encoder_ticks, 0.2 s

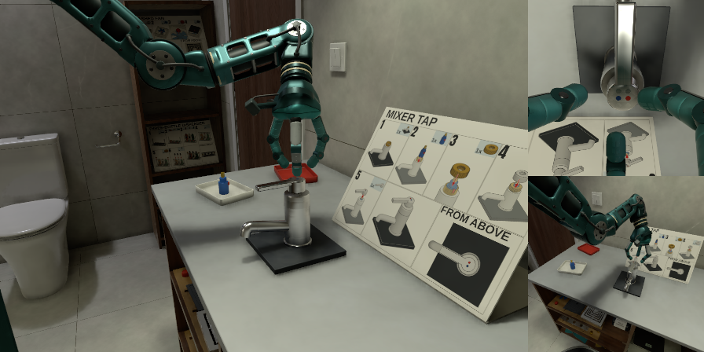R joints 35 37 67 -42 -111 -88, 431 -333 1010, 0 0 -100, 77 64 -1, 47, tips 0 -36 152, 26 15 151, -26 15 151. Torso joints 824. Camera -126 -830 1229, 65 70 -31, 72 -69 -4
2450,2474,2812,1571,787,1046,47,0,-36,152,26,15,151,-26,15,151,824

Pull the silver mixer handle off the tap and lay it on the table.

2444,2472,2817,1574,788,1042,56,0,-36,153,31,19,153,-31,18,153,824
